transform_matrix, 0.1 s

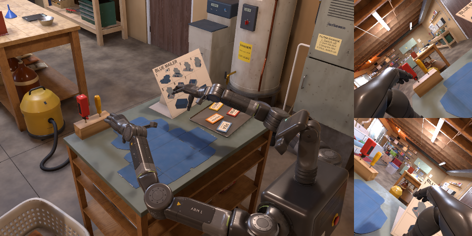R 813 -207 1026, 54 8 -84, 83 12 55, 96, tips 15 -12 123, 21 106 124, 4 106 125, -13 107 122, -28 104 102. L 821 185 1029, 56 -9 -83, -81 14 -56, 96, tips 15 12 123, 21 -106 124, 4 -106 125, -13 -107 122, -28 -104 102. Base. Camera -187 827 1874, 59 -59 -55, -70 -71 2
right matrix: -0.148 0.829 0.540 0.813 0.989 0.124 0.082 -0.207 0.001 0.546 -0.838 1.026; gripper: 0.096; thumb: 0.015 -0.012 0.123; index: 0.021 0.106 0.124; middle: 0.004 0.106 0.125; ring: -0.013 0.107 0.122; little: -0.028 0.104 0.102
left matrix: -0.166 -0.814 0.556 0.821 -0.986 0.138 -0.091 0.185 -0.002 -0.564 -0.826 1.029; gripper: 0.096; thumb: 0.015 0.012 0.123; index: 0.021 -0.106 0.124; middle: 0.004 -0.106 0.125; ring: -0.013 -0.107 0.122; little: -0.028 -0.104 0.102
base: 0.000 0.000 0.000

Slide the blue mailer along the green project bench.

right matrix: -0.149 0.828 0.540 0.812 0.989 0.124 0.082 -0.207 0.001 0.546 -0.838 1.000
left matrix: -0.166 -0.814 0.557 0.821 -0.986 0.138 -0.092 0.185 -0.001 -0.564 -0.826 1.003
